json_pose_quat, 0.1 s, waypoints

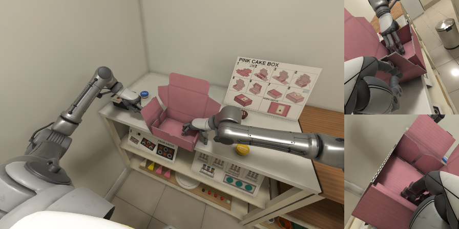R 555 106 875, 2 5 -100, 15 99 5, 104, tips 9 -8 133, 25 113 135, 7 112 135, -11 113 132. L 533 437 937, 2 -9 -100, -23 97 -9, 0, tips 27 -85 102, 31 -119 131, 6 -44 70, -11 -41 63. Base. Head 25 43. Camera 128 37 1434, 66 30 -69, 42 -91 0
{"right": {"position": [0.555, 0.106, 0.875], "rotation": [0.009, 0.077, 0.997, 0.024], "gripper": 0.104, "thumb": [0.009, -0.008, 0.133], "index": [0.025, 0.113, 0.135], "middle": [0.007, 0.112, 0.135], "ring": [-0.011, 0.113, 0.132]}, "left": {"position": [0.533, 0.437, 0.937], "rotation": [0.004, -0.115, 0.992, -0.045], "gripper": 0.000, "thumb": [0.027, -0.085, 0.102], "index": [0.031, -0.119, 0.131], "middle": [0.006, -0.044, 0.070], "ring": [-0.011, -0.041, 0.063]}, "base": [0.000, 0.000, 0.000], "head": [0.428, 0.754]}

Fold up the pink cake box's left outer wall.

{"right": {"position": [0.552, 0.101, 0.863], "rotation": [-0.001, 0.077, 0.997, 0.000], "gripper": 0.090, "thumb": [0.009, -0.006, 0.133], "middle": [0.007, 0.096, 0.137]}, "left": {"position": [0.534, 0.437, 0.937], "thumb": [0.028, -0.086, 0.102], "index": [0.031, -0.118, 0.131], "middle": [0.006, -0.043, 0.070]}, "base": [0.000, -0.001, 0.000], "head": [0.426, 0.755]}
